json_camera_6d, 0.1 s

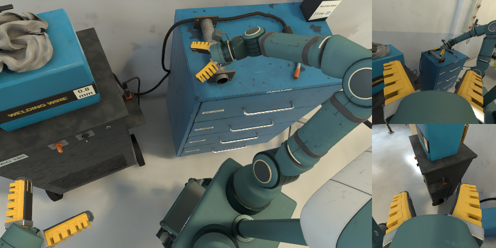R 30 -198 815, -91 23 35, -14 -95 27, 76. L -223 125 439, 42 -79 44, 89 45 -5, 87. Camera 1887, 12 -36 -92
{"right": {"position": [0.030, -0.198, 0.815], "rotation": [-0.399, -0.196, -0.896, -0.141, -0.952, 0.271], "gripper": 0.076}, "left": {"position": [-0.223, 0.125, 0.439], "rotation": [0.162, -0.413, -0.896, 0.893, 0.449, -0.045], "gripper": 0.087}}

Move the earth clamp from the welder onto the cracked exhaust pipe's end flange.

{"right": {"position": [-0.010, -0.198, 0.853], "rotation": [-0.486, -0.148, -0.861, -0.184, -0.946, 0.266], "gripper": 0.076}, "left": {"position": [-0.223, 0.125, 0.439], "rotation": [0.162, -0.413, -0.896, 0.892, 0.449, -0.046], "gripper": 0.087}}
